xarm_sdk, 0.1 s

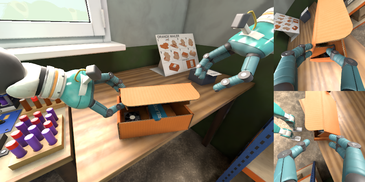R 464 -204 184, 0 57 -82, 98 15 10, 51, tips 0 -35 145, 12 34 146, -12 34 146. L 457 51 130, 51 -67 -54, -79 -12 -60, 36, tips 0 27 146, 12 -26 146, -12 -27 147. Base. Head 0 31. Camera 196 0 306, 86 0 -51, 0 -100 0
right.set_servo_cartesian([464.5, -203.7, 183.8, 172.8, -34.3, 103.0])
right.set_gripper_position(345)
right.move_thumb(0.0, -34.6, 144.9)
right.move_index(11.5, 33.5, 146.3)
right.move_middle(-11.5, 33.8, 146.3)
left.set_servo_cartesian([457.1, 50.8, 130.3, -131.6, -36.2, -114.7])
left.set_gripper_position(246)
left.move_thumb(0.0, 27.3, 145.6)
left.move_index(11.5, -25.6, 146.3)
left.move_middle(-11.5, -26.9, 146.9)
base.move(0.0, 0.0, 0.0)
head.move(-0.1, 31.0)

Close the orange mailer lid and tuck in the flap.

right.set_servo_cartesian([458.3, -168.3, 184.4, 175.5, -30.7, 101.1])
right.move_thumb(0.0, -34.3, 144.8)
right.move_index(11.5, 33.3, 146.3)
right.move_middle(-11.5, 33.9, 146.3)
left.set_servo_cartesian([457.2, 50.6, 129.6, -131.9, -36.5, -114.5])
left.set_gripper_position(145)
left.move_thumb(0.0, 25.3, 145.6)
left.move_index(11.5, -25.6, 146.2)
left.move_middle(-11.5, -21.2, 145.9)
base.move(0.1, 0.3, 0.0)
head.move(-0.2, 31.0)
